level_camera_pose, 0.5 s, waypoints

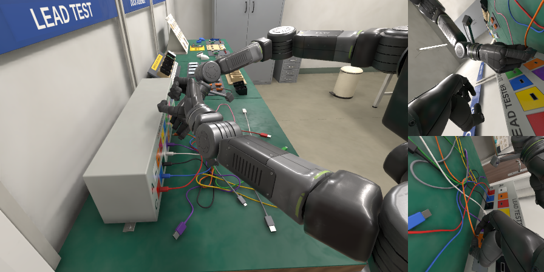R -87 398 588, -49 87 6, -11 0 -99, 1, tips 18 34 107, 18 57 109, 6 45 63, -10 43 56, -22 42 51. L -108 224 511, -91 -2 42, -41 22 -88, 10, tips 18 -29 106, 17 -65 108, 6 -43 74, -10 -41 66, -22 -39 60. Base. Camera 431, -1 56 83, 100 2 0
R478599397451587506489500401001t500500500i500500500m500500500r500500500l500500500 L473556378409498542459522412010t500500500i500500500m500500500r500500500l500500500 B500500500

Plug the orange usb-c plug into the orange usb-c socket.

R478600396452588503493500400000t502517490i504484490 L473556378409498542459522412009t500501500i500501500
